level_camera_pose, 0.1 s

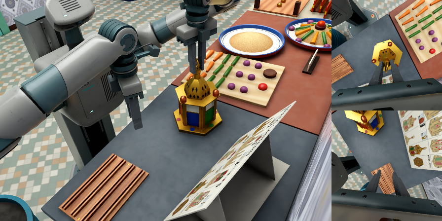R -132 554 584, 0 100 0, 35 0 -94, 42. L 65 555 825, -1 100 0, 84 0 55, 25. Base. Camera 794, -5 67 74, 100 8 0
R467638396500600500535500406042 L516639456499600500584500555025 B500500500

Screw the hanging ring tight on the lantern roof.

L516639456499600500571500570048
